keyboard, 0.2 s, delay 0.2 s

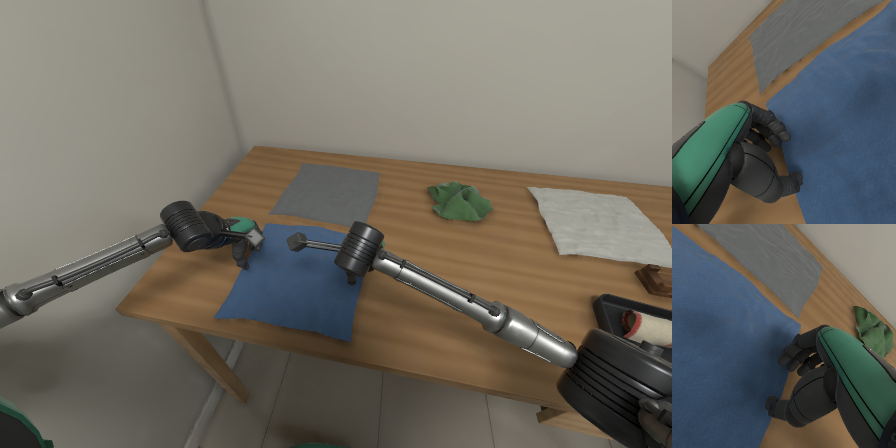R 37 490 356, 0 100 0, 19 0 98, 41, tips 15 19 124, 21 75 125, 4 75 126, -13 76 122, -27 78 109. L -202 491 400, 0 100 0, -19 0 -98, 41, tips 15 -19 124, 21 -75 125, 4 -75 125, -12 -76 122, -28 -78 109. Base. Head 7 41. Camera 1385, 0 70 72, 100 1 0

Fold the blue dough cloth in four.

R> f1 L> f1
